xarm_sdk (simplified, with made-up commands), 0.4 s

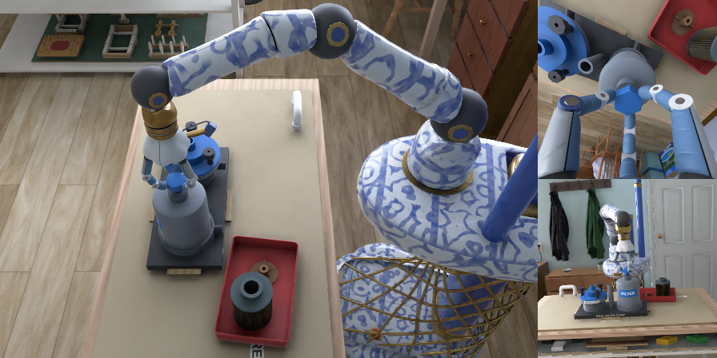R 610 220 1041, 0 0 -100, -10 100 0, 38, tips 0 -27 145, 26 11 146, -20 16 146. Base. Camera 268 817 1874, 14 -60 -78, -97 -23 0
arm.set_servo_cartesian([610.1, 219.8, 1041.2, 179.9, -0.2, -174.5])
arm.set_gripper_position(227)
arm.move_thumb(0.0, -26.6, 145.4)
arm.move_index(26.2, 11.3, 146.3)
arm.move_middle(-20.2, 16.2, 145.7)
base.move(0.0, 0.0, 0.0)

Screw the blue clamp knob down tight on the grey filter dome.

arm.set_servo_cartesian([608.9, 220.0, 1050.9, 180.0, -0.1, -175.0])
arm.set_gripper_position(290)
arm.move_thumb(0.0, -33.8, 145.5)
arm.move_index(31.1, 15.7, 146.3)
arm.move_middle(-28.2, 19.0, 145.9)
